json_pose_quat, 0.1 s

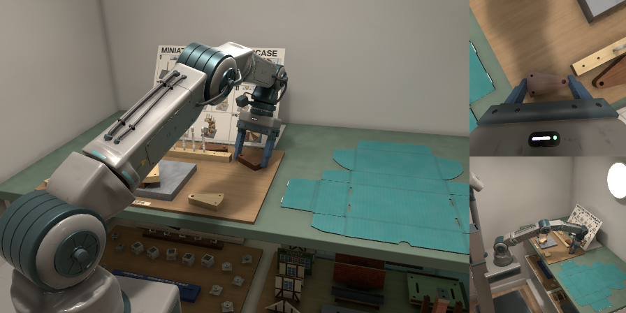R 638 -160 25, -37 17 -91, 44 90 -1, 81. Camera -319 -362 511, 87 22 -44, 23 -97 -3
{"arm": {"position": [0.638, -0.160, 0.025], "rotation": [0.203, -0.220, -0.953, -0.044], "gripper": 0.081}}

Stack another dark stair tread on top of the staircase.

{"arm": {"gripper": 0.071}}
